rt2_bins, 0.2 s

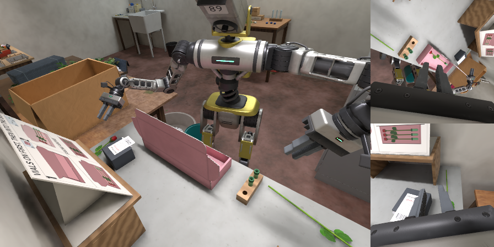R 384 -530 1007, 89 -5 -45, 1 -99 13, 26. L 483 280 1143, 2 -60 -80, 22 -78 59, 17. Base. Camera 891 210 1535, -68 -38 -62, -41 90 -11

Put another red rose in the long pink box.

0 156 108 97 141 143 107 194 128 128 128 128 128 128 216 128 128 128
